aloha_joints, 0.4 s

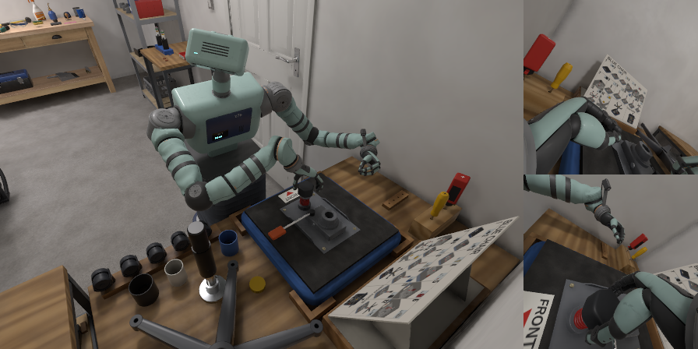R joints 85 18 -55 101 78 -94 60, 468 142 169, 0 0 -100, 52 85 0, 67, tips 13 0 105, 18 79 106, 4 80 105. L joints 14 36 30 98 130 -74 43, 515 360 187, 16 -98 -9, -99 -17 0, 0, tips 12 -35 104, 18 -42 105, 4 -41 105. Torso joints 120. Base. Camera 1040 -335 839, -68 36 -64, 49 87 -3
[0.248, 0.626, 0.529, 1.716, 2.261, -1.299, 0.747, 0.00, 0.012, -0.035, 0.104, 0.018, -0.042, 0.105, 0.004, -0.041, 0.105, 1.480, 0.317, -0.962, 1.767, 1.369, -1.633, 1.044, 0.83, 0.013, 0.000, 0.105, 0.018, 0.079, 0.106, 0.004, 0.080, 0.105, 0.120, 0.000, 0.000, 0.000]

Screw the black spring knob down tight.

[0.248, 0.626, 0.529, 1.714, 2.262, -1.300, 0.746, 0.00, 0.013, -0.037, 0.103, 0.017, -0.040, 0.104, 0.003, -0.040, 0.105, 1.465, 0.326, -0.917, 1.693, 1.521, -1.534, 0.641, 0.79, 0.013, 0.001, 0.104, 0.018, 0.077, 0.105, 0.004, 0.078, 0.105, 0.120, 0.000, 0.000, 0.000]
